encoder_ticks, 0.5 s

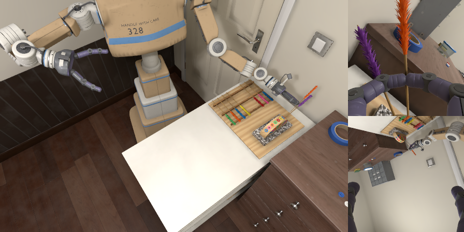R joints 74 67 -29 103 -73 39 6, 405 -251 491, 28 88 -38, -85 41 33, 126, tips 0 -74 146, 0 74 147. L joints 46 0 78 50 -25 -15 80, 632 579 159, 90 41 -16, 41 -64 65, 0, tips 0 6 130, 0 -6 130. Torso joints 586. Base. Camera 1042 -173 1062, -52 15 -84, 33 94 -4
2888,2807,1724,3219,1222,2488,2114,126,0,-74,146,0,74,147,2573,2052,2931,2619,1760,1877,2955,0,0,6,130,0,-6,130,586,0,0,2048

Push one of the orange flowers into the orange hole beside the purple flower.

2888,2807,1724,3219,1222,2488,2114,126,0,-74,146,0,74,147,2569,2051,2930,2602,1760,1895,2948,0,0,-1,125,0,5,123,586,0,0,2048
